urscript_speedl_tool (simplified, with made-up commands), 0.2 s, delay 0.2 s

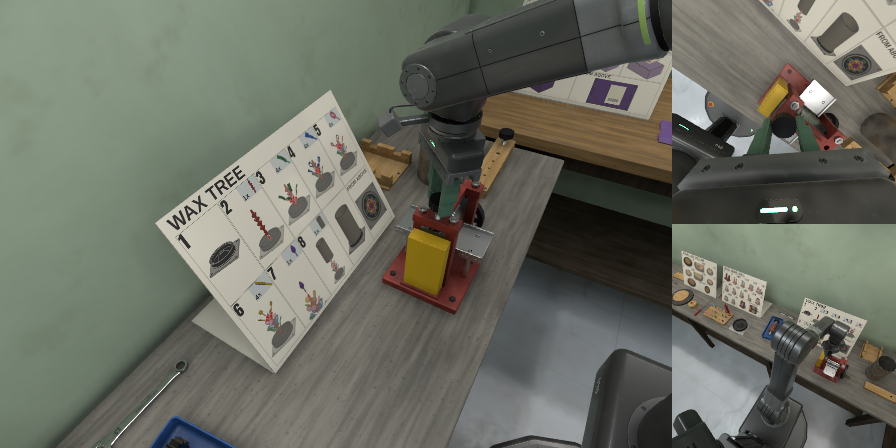R 140 424 486, 0 100 0, -20 0 98, 33. Camera 626, -3 69 72, 100 5 0

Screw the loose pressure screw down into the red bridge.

speedl(in_tool([0.000, -0.001, 0.000, 0.00, 0.00, 0.67]), a=5)
rq_move(200)
